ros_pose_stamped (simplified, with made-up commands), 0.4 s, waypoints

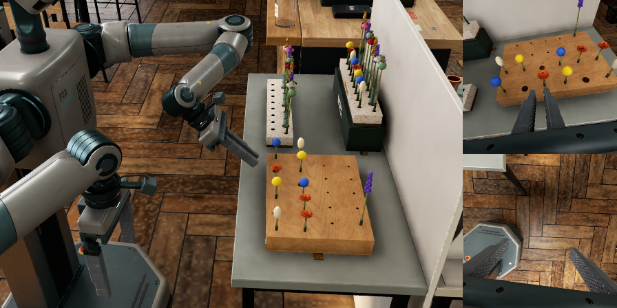R 378 -424 187, 0 0 -100, 0 -100 0, 128. L 584 43 121, 72 8 -69, 10 -100 -1, 17. Base. Camera 715 -1048 926, -14 80 -58, 99 16 -1
right_pose: {position: {x: 0.3780, y: -0.4242, z: 0.1867}, orientation: {x: -1.000, y: 0.001, z: 0.001, w: 0.000}}
right_gripper: {position: 0.1280}
left_pose: {position: {x: 0.5837, y: 0.0427, z: 0.1208}, orientation: {x: -0.917, y: -0.044, z: -0.395, w: 0.024}}
left_gripper: {position: 0.0166}
base: {forward: 0.0000, left: 0.0000, turn_left: 0.000}

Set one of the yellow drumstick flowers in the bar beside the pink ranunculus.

right_pose: {position: {x: 0.3777, y: -0.4240, z: 0.1865}, orientation: {x: -1.000, y: 0.001, z: 0.000, w: 0.000}}
left_pose: {position: {x: 0.6179, y: -0.0270, z: 0.0935}, orientation: {x: -0.912, y: -0.043, z: -0.407, w: 0.022}}
base: {forward: 0.0000, left: -0.0001, turn_left: 0.000}
